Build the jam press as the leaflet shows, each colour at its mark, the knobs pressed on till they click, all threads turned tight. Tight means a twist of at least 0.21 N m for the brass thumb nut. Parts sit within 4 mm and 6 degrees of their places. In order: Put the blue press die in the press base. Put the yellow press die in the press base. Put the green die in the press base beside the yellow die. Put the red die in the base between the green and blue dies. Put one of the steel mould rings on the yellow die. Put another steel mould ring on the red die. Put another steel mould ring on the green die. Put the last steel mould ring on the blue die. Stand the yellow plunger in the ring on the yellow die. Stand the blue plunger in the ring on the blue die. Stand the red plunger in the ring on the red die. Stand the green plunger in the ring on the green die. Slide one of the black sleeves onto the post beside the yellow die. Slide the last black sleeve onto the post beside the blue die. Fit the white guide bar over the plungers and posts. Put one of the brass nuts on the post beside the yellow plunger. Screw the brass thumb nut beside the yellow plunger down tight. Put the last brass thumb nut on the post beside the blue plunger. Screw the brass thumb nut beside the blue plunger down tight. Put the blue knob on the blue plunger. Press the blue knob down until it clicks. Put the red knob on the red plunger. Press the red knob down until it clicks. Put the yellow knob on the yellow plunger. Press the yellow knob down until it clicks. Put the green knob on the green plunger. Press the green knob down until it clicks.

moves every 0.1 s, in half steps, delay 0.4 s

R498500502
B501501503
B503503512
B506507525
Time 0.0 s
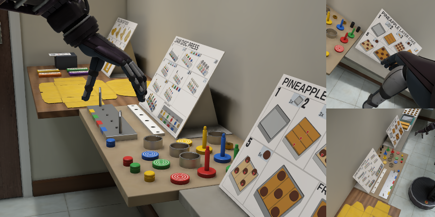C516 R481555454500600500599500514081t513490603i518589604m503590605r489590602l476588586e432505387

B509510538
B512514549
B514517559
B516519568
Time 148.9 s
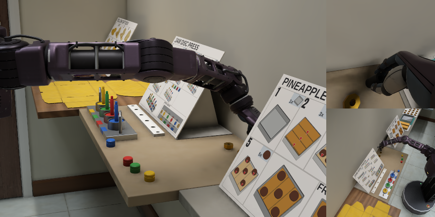C516 R567611535500600500586500449018t512523605i520554606m506554605r491534555l482533550e497547504

R488424506500484500500r500500498e498450472
R476412518500478500500r500500498l500500498e496446466
R464410530500476500500
R450424546500474500500r500500498l500500498
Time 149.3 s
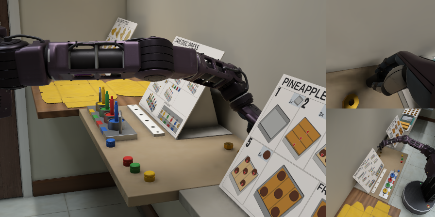C516 R567608536500600500586500450016t512526604i521555605m505554605r491534552l483533548e497546504

R435438561500474500500
R423456573500472500500
R413470579500472500500r500501498l500501499e494472508
R411482581500470502500
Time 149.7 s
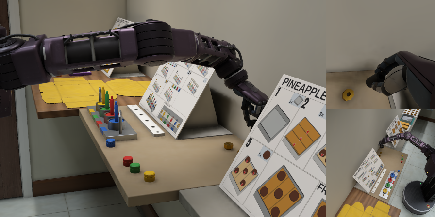C516 R563592540500600500593500462016t512526604i521555605m505554605r492534550l482533545e496537498

R409492583500470502500
R411498583500470502500
R409500585500470500500e494484540
R409498585500470500500e488472550
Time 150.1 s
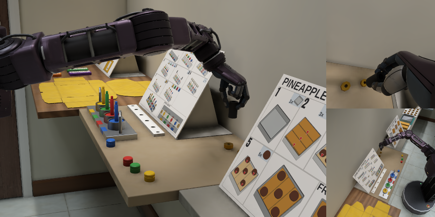C516 R548584554501600500598499480016t512526604i521555605m505554605r492534548l482534544e495531496

R409498583500470500500e484470554
R409498583500470502500e484478556
R411498581500470502500e483486558
R411498583500470500500
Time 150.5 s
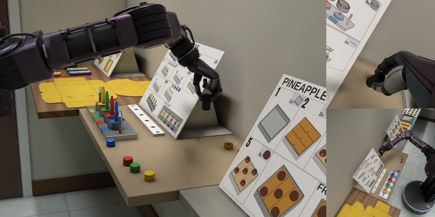C516 R531584570501600500600499500016t512526604i521555605m505554605r492535548l482534544e494528502

R411500583500470500500
R409500583502470500500
R409500583502472500500e471496568
R409498583500470500500
